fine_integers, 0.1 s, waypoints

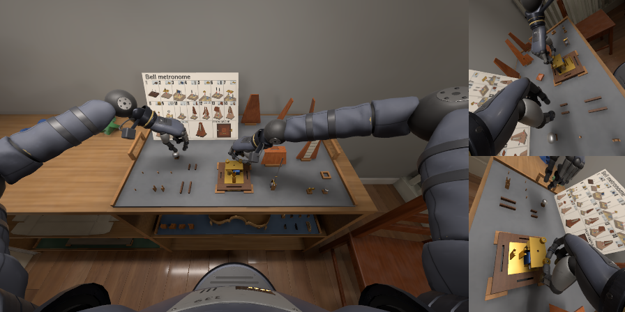R 524 -25 899, 0 0 -100, 53 85 0, 3, tips 17 34 106, 19 59 107, 6 44 63, -10 42 57, -22 41 51. L 533 203 966, 0 0 -100, -26 96 0, 7, tips 15 -31 124, 15 -63 125, 6 -44 74, -10 -40 66, -21 -39 60. Base. Head 0 50. Camera 127 0 1409, 64 0 -77, 0 -100 0
52430,-2520,89866,-8612,-30198,64,285,1665,3363,10588,1937,5912,10686,645,4383,6298,-985,4177,5660,-2181,4117,5118,53343,20312,96641,-4166,31129,2,694,1489,-3118,12448,1520,-6272,12545,589,-4352,7410,-982,-4005,6572,-2128,-3895,5966,0,0,0,16,8733

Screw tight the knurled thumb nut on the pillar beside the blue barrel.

52405,-2458,89862,-11846,-29076,64,0,1877,4243,10162,2037,5045,10246,645,4466,6255,-988,4248,5593,-2139,4103,5116,53366,20295,96697,-4180,31100,-38,748,1499,-3151,12446,1566,-6326,12560,668,-4282,7369,-987,-4019,6473,-2094,-3945,5887,0,3,0,38,8723
